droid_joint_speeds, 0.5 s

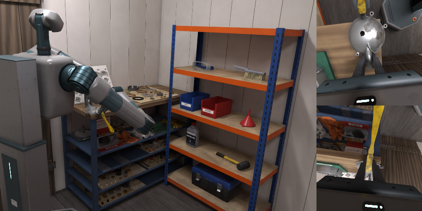R joints 45 24 -58 115 -124 67 -2, 548 80 883, 20 68 -70, -96 28 0, 21. L joints 105 39 -124 105 -85 64 -43, 591 242 887, 0 0 -100, -97 24 0, 26. Torso joints 708. Base. Camera -822 -1152 1470, 84 47 -28, 50 -86 4

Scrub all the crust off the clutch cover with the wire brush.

[0.06, 0.00, 0.04, 0.06, 0.06, 0.06, 0.05, 1.00, 0.01, 0.01, 0.00, 0.02, -0.01, 0.00, 0.09, 0.99, 0.000, 0.000, 0.000, 0.000]
